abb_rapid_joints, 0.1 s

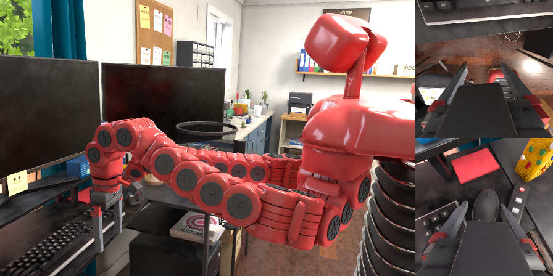R joints -37 31 9 1 -29 -21 51, 850 2 28, 63 -23 -74, -43 -90 -8, 74. L joints 63 36 -30 5 19 -40 13, 637 301 82, 0 0 -100, 12 -99 0, 80. Torso joints 451. Camera 166 880 514, 33 -92 -22, -94 -35 4
T_ROB_R: MoveAbsJ [-36.5,31.0,8.8,1.0,-29.1,-21.5,50.8], vmax, fine, tool0;
T_ROB_R: g_MoveTo 74.3;
T_ROB_L: MoveAbsJ [62.7,36.2,-30.3,5.3,18.5,-39.6,13.0], vmax, fine, tool0;
T_ROB_L: g_MoveTo 80.0;
Set_torso [450.8];

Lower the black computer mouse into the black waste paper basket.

T_ROB_R: MoveAbsJ [-36.6,31.0,9.0,0.9,-28.7,-21.2,50.5], vmax, fine, tool0;
T_ROB_L: MoveAbsJ [62.6,36.2,-30.3,5.3,18.5,-39.6,13.0], vmax, fine, tool0;
